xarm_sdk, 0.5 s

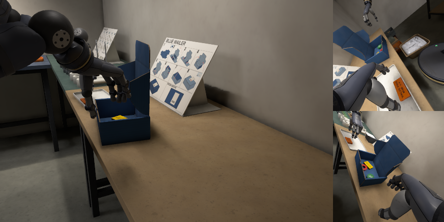R 416 -250 967, 13 12 -98, 73 66 17, 67, tips 15 6 125, 21 88 125, 4 88 125, -13 88 121, -28 90 109. L 410 286 887, 0 0 -100, -16 99 0, 90, tips 15 6 124, 24 -99 125, 7 -99 125, -10 -40 66, -21 -39 59. Base. Camera 343 -860 1170, 33 88 -34, 94 -35 1
right.set_servo_cartesian([415.8, -249.8, 967.5, 170.0, 0.0, 131.8])
right.set_gripper_position(597)
right.move_thumb(15.0, 5.7, 124.5)
right.move_index(21.2, 87.8, 125.0)
right.move_middle(3.9, 88.4, 125.5)
right.move_ring(-12.9, 88.2, 121.5)
right.move_little(-27.8, 90.4, 108.8)
left.set_servo_cartesian([409.6, 286.2, 886.8, -179.8, -0.2, -170.8])
left.set_gripper_position(795)
left.move_thumb(15.1, 5.6, 124.3)
left.move_index(23.8, -98.9, 125.5)
left.move_middle(6.6, -99.3, 125.5)
left.move_ring(-9.6, -39.9, 65.9)
left.move_little(-20.9, -39.5, 59.2)
base.move(0.0, 0.0, 0.0)

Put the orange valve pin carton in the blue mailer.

right.set_servo_cartesian([415.6, -250.1, 967.5, 170.0, 0.0, 131.8])
right.set_gripper_position(599)
right.move_index(21.2, 87.9, 124.9)
right.move_middle(4.1, 88.4, 125.4)
right.move_ring(-12.9, 88.4, 121.5)
left.set_servo_cartesian([409.6, 290.0, 840.4, -180.4, 0.0, -170.3])
left.set_gripper_position(790)
left.move_thumb(15.1, 5.5, 124.4)
left.move_index(23.8, -99.0, 125.5)
left.move_middle(6.6, -99.5, 125.5)
left.move_ring(-9.7, -39.9, 65.9)
left.move_little(-20.7, -39.5, 59.2)
